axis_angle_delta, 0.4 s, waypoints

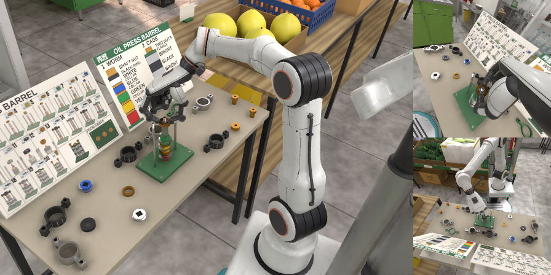R 538 -169 175, -15 24 -96, 92 38 -5, 17, tips 24 40 155, 24 92 157, 9 64 89, -15 61 79, -31 60 72. Base. Camera 73 635 959, 27 -69 -67, -91 -41 6

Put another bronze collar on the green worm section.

position: 0.1 0.0 -1.6; rotation: -0.90 -0.44 0.08 0.1; gripper: 0.2; thumb: 0.1 0.8 -0.3; index: 0.1 -0.7 -0.3; middle: 0.0 -0.1 0.1; ring: 0.0 0.0 -0.1; little: 0.1 0.0 0.0
base: 0.0 0.0 0.0
